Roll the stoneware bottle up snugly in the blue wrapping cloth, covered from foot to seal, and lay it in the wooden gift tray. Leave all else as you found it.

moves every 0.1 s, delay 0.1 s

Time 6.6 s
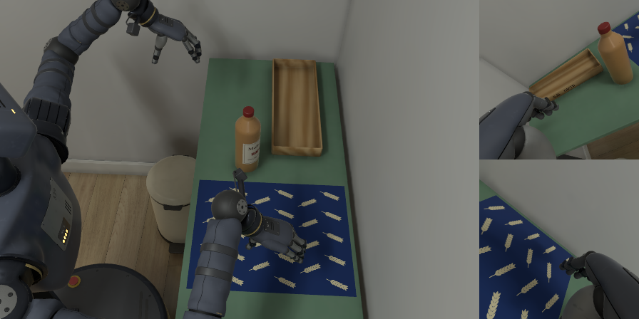C553 R522751377500600500600500497096t515488623i521606624m504606625r487607622l472604602e475720301 L457715504500600500400500491096t515512623i521394624m504394625r487393622l472396602e373719513

hold
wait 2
R504501499t500506501i500494501m500493500r500493500l500495503 L503501499497499499500t500496501i500505501m500505500r500505500l500503502
R510503498t500508501i500492501m500499500r500494500l500496502 L508502497494499498500
R518506496t500512503i500494502m500495500r500493500l500495503 L514504495490498497500t500496501m500504500r500504500l500503502
R527508495t500504500i500498500r500497500 L519505494486497496500t500494501i500503500m500500501r500502500
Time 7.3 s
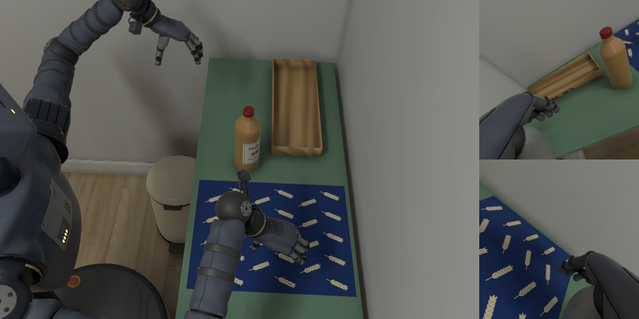C553 R525751376500600500600500498091t515495624i521599625m504603625r488601622l472599605e475720301 L459716502502600494401501490095t515508624i521399625m504398625r488398622l472398604e373719513

R537510494499501500500t500503500i500497500m500495500r500495500l500497501e502497507 L522506493484497495500t500499500i500501500m500501500
R543512493t500500499i500499499m500495500 L522506492483497495500i500499500
R545512491i500500499m500499500r500499500l501500500 L522507492483496495500
R545512491t500514501m500497500r500499500l500501500 L522507492483496495500
R539511492501501499500t500501500i500508498 L522507491483497495500
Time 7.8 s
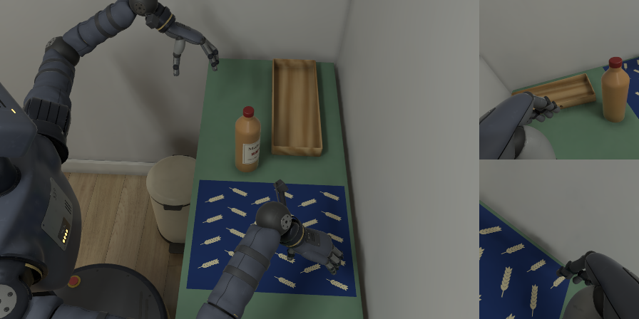C553 R547757373499600499600501497080t515499625i521592628m504597625r488596622l472597606e476720307 L472719497512592464402506482092t515507624i521399625m504400625r488399622l472399604e374719513

R531509494i500504498m500499500 L522507492483497495500
R522506497t500508500m500496500l500499500 L521508492483496495500
R513503498t500497499i500507498m500499500 L519510491483496494500
R506501499t500496499i500503498 L518512491483496494500
Rt500492499i501504498 L517513491483496495500e497503499
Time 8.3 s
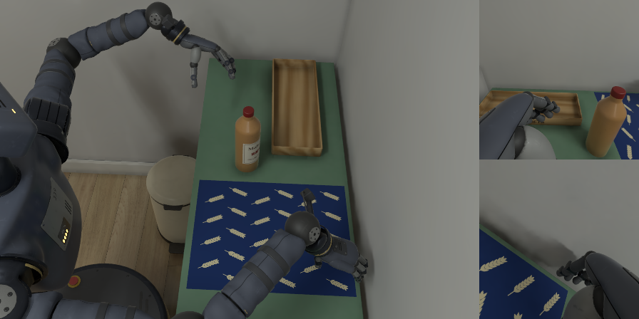C553 R560761370500600500600500496075t515505625i520595627m504593625r488595622l472595606e477720315 L484724491523574437404508474092t515507624i521399625m504400625r488399622l472399604e375720513

Ri501500498 L516514490483496495500e498503499
L514516490483497495500e499505499
L513518490483497495500e500509498
Ri500501499 L512520490483496495500
L510521489483496495500
